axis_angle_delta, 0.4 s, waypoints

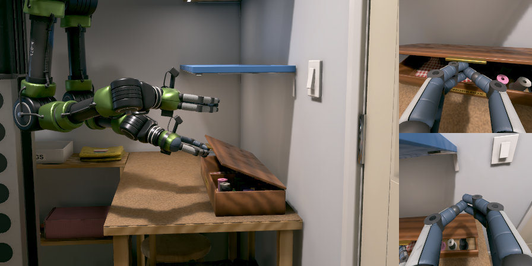R 504 -311 299, 99 -1 -14, -1 -100 0, 0, tips 0 -5 144, 12 3 147, -12 4 146. L 503 -77 131, 93 18 -33, 14 -98 -14, 0, tips 0 5 144, 12 -3 147, -12 -3 146. Base. Camera 353 -1629 410, 9 99 -14, 100 -9 -1

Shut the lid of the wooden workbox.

right position: -0.3 0.0 0.0; thumb: 0.0 0.1 0.0; index: 0.0 -0.2 -0.1; middle: 0.0 -0.1 0.0
left position: -0.2 0.0 -0.4; rotation: 0.21 0.77 -0.61 0.5; thumb: 0.0 0.0 -0.1; index: 0.0 0.0 0.0; middle: 0.0 0.0 0.0
base: 0.0 0.0 0.0
